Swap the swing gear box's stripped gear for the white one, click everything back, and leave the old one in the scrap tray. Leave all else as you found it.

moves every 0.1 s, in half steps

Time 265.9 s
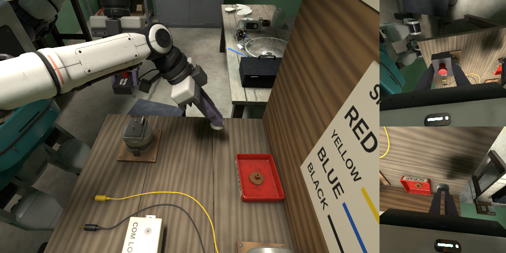C548 R515602350556582496506500600010e424539299 L450591376497593464600500492050e422529469

R416446492
R406468491
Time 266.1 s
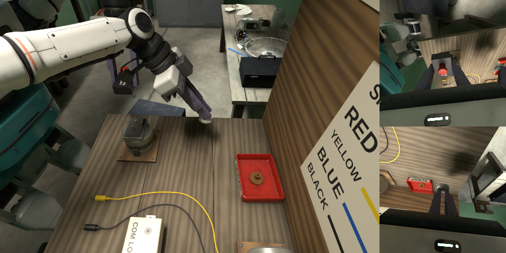C548 R506596349557582496506500600010e422532292 L450591376497593464600500492050e422529469

R399486490
R396498491
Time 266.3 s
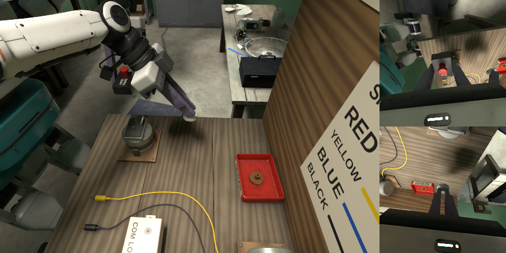C548 R498594348557582497506500600010e419527287 L450591376497593464600500492050e422529469

R396502491
R396502491
